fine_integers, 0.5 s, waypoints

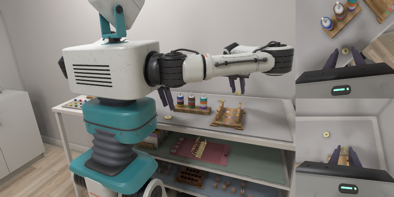R 593 -354 119, 50 -7 -86, -13 -99 0, 34. L 364 -54 80, 23 -14 -96, -51 -86 0, 53. Base. Camera -515 -503 476, 79 52 -33, 52 -85 -9
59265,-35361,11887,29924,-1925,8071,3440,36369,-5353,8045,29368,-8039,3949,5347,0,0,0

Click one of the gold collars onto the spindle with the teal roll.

51035,-21546,16599,30745,3278,8197,0,35663,-5004,5717,29418,-7956,3874,5346,-4,2,0
